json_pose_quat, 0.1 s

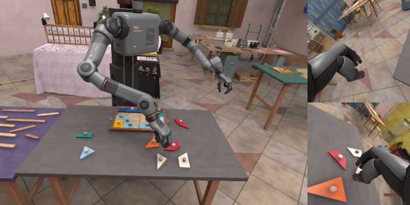R 596 -239 74, -2 -1 -100, 97 25 -2, 27, tips 17 25 124, 25 69 125, 6 68 125, -13 40 67. L 532 439 151, 1 0 -100, -96 -28 -1, 27, tips 17 -25 123, 25 -68 125, 6 -69 125, -13 -40 67. Base. Camera 1042 -733 674, -64 60 -49, 66 75 6
{"right": {"position": [0.596, -0.239, 0.074], "rotation": [0.005, -0.613, -0.790, 0.008], "gripper": 0.027, "thumb": [0.017, 0.025, 0.124], "index": [0.025, 0.069, 0.125], "middle": [0.006, 0.068, 0.125], "ring": [-0.013, 0.040, 0.067]}, "left": {"position": [0.532, 0.439, 0.151], "rotation": [0.003, -0.802, 0.598, -0.003], "gripper": 0.027, "thumb": [0.017, -0.025, 0.123], "index": [0.025, -0.068, 0.125], "middle": [0.006, -0.069, 0.125], "ring": [-0.013, -0.040, 0.067]}, "base": [0.000, 0.000, 0.000]}

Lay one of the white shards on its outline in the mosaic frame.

{"right": {"position": [0.630, -0.269, 0.067], "rotation": [0.004, -0.542, -0.840, 0.005], "index": [0.026, 0.068, 0.125], "ring": [-0.013, 0.040, 0.066]}, "left": {"position": [0.532, 0.440, 0.151], "index": [0.025, -0.069, 0.125], "ring": [-0.013, -0.040, 0.066]}, "base": [0.000, 0.000, 0.001]}
